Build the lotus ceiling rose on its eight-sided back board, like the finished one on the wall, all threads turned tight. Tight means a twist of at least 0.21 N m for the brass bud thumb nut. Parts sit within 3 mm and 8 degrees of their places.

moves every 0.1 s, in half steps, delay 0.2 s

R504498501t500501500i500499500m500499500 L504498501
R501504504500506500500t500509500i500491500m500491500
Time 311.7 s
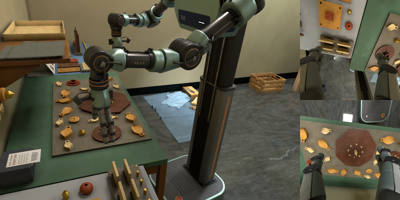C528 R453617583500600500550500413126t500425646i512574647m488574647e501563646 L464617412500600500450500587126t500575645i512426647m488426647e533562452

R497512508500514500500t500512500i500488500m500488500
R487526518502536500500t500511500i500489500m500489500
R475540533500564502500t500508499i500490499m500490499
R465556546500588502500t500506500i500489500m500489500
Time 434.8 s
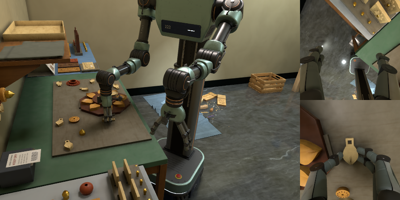C528 R449675515500600500531500405031t500476646i512524647m488524647e487610585 L524635424500600500414500550126t500575645i512426647m488426647e565580493

R492460525500452500500
R484460544500424500500i500487496
R477466563500402500500
R466474582500390500500
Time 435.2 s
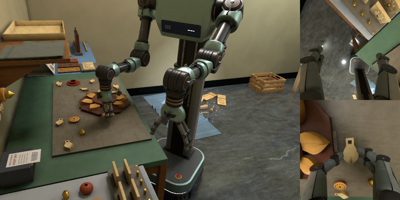C528 R448668517500600500548500412030t500477645i512524647m488523647e487611587 L524635424500600500414500550126t500575645i512426647m488426647e565580493

R462480598500388500500
R462486596500414500500
R468492584500446500500
R480498556500472500500
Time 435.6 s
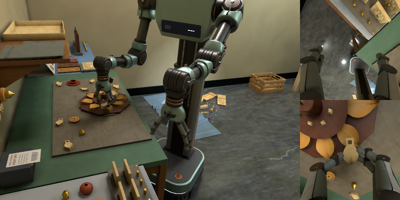C528 R441662534500600500596500471030t500477645i512524647m488523647e481613603 L524635424500600500414500550126t500575645i512426647m488426647e565580493

R492502525
R499502506
R500502500
hold
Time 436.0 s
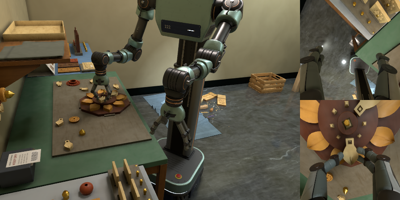C528 R436662546500600499600500497030t500477645i512524647m488523647e474612617 L524635425500600500414500550126t500575645i512426647m488426647e565579493

R502500502
hold
hold
hold
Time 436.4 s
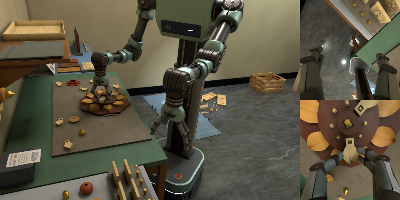C528 R436662546500600500600500496030t500477645i512524647m488523647e473611617 L524635424500600500414500550126t500575645i512426647m488426647e565579493

hold
R500498498502498500500
R500502498
R500504500
R500506502
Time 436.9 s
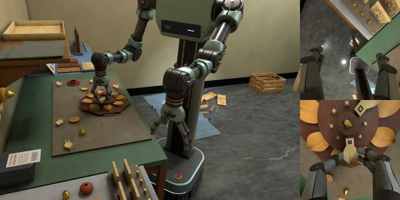C528 R436662546500600500600500497030t500477645i512524647m488523647e474612616 L524635425500600500414500550126t500575645i512426647m488426647e565580493

R500508502
R502508502
R502508502
R502508502
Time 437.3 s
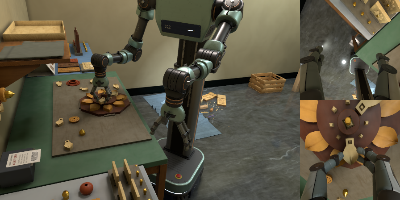C528 R436664546500600500600500497030t500477645i512524647m488523647e474612616 L524635425500600500414500550126t500575645i512426647m488426647e565580493

hold
hold
hold
Rt500507498i500493498m500494498
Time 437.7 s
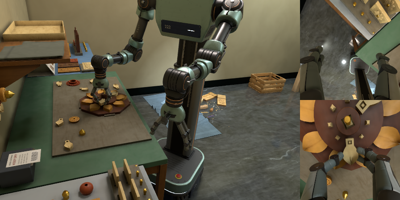C528 R436666546500600500600500497030t500477645i512524646m488523647e475612616 L524635425500600500414500550126t500575645i512426647m488426647e565580493

R502500502500498500500t500499500i500499500m500499500
Rt500499500i500501500m500502500
R504498501500500500500t500498500i500503500m500503500
R504488501t500498500i500504500m500504500
R502476500t500498500
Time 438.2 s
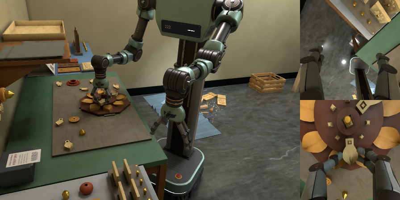C528 R436666546500600500600500498033t500474645i512524647m488524647e475612616 L524635425500600500414500550126t500575645i512426647m488426647e565580493

R500462500
R497456494500492500500t500499500m500501500
R489466474500468500500t500499500m500501500
R484480453498446500500t500499500
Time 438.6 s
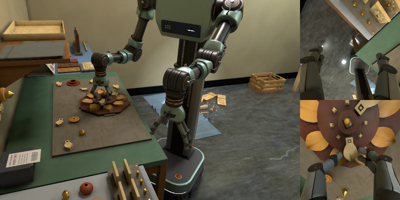C528 R436661546500600500600500497038t500472645i512528647m488527647e474612616 L524635425500600500414500550126t500575645i512426647m488426647e565580493

R483492447498442500500
R484498455500450500500
R491500477500470500500
R499500496
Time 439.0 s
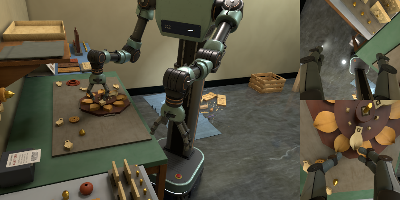C528 R433657539500600500597500525040t500471645i512528647m488528647e471611606 L524635425500600500414500550126t500575645i512426647m488426647e565579493

R502500502
hold
hold
hold
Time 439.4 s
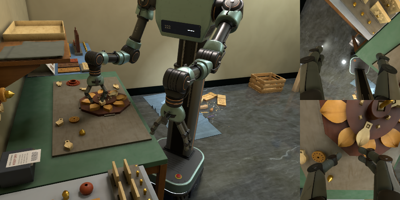C528 R432657534500600500591500542040t500471645i512528647m488528647e471611603 L524635425500600500414500550126t500575645i512426647m488426647e565580493

B501500501
B508499508
B521497520
B535496533
